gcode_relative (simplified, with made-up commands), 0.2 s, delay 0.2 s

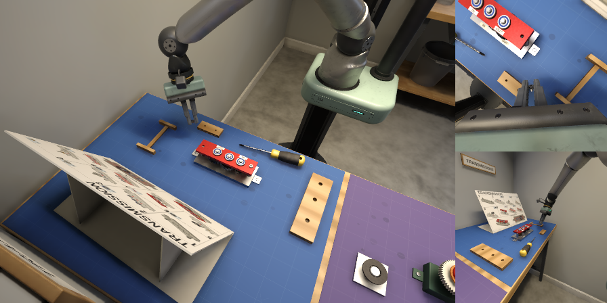R 511 -346 925, 19 31 -93, 68 -73 -10, 9. Camera 977 -17 1496, -56 -25 -79, -45 89 5

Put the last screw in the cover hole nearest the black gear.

G91 G1 X14.4 Y16.8 Z9.8 A7.7 B-8.9 C1.2 S0.0
